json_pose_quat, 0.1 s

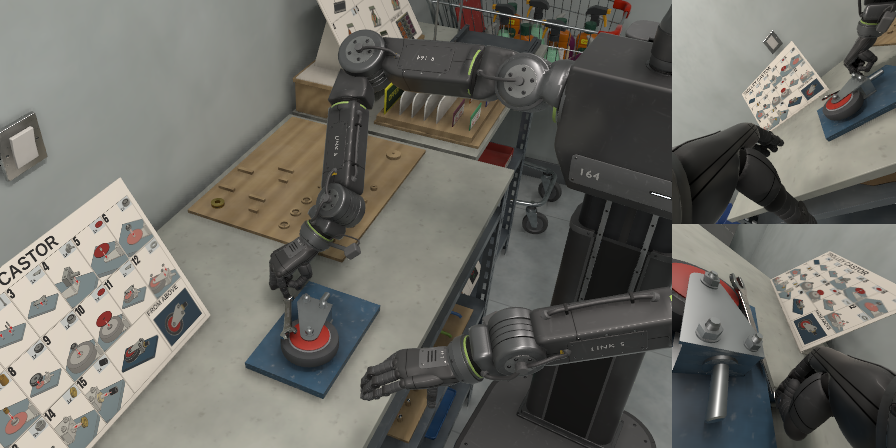R 424 -489 17, 8 -6 -99, 84 -54 10, 0, tips 18 37 68, 15 40 104, 5 36 62, -8 33 56, -19 32 50. L 588 -168 117, 12 -27 -96, -41 87 -29, 81, tips 13 10 103, 18 -89 104, 3 -90 105, -11 -90 102, -24 -88 86. Base. Camera 1202 116 938, -67 -43 -61, -54 84 0
{"right": {"position": [0.424, -0.489, 0.017], "rotation": [0.047, 0.877, 0.478, 0.023], "gripper": 0.000, "thumb": [0.018, 0.037, 0.068], "index": [0.015, 0.040, 0.104], "middle": [0.005, 0.036, 0.062], "ring": [-0.008, 0.033, 0.056], "little": [-0.019, 0.032, 0.050]}, "left": {"position": [0.588, -0.168, 0.117], "rotation": [0.032, -0.215, 0.965, -0.144], "gripper": 0.081, "thumb": [0.013, 0.010, 0.103], "index": [0.018, -0.089, 0.104], "middle": [0.003, -0.090, 0.105], "ring": [-0.011, -0.090, 0.102], "little": [-0.024, -0.088, 0.086]}, "base": [0.000, 0.000, 0.000]}

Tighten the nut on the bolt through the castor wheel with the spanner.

{"right": {"position": [0.425, -0.488, 0.012], "thumb": [0.019, 0.037, 0.068], "index": [0.015, 0.039, 0.104], "ring": [-0.008, 0.033, 0.057]}}
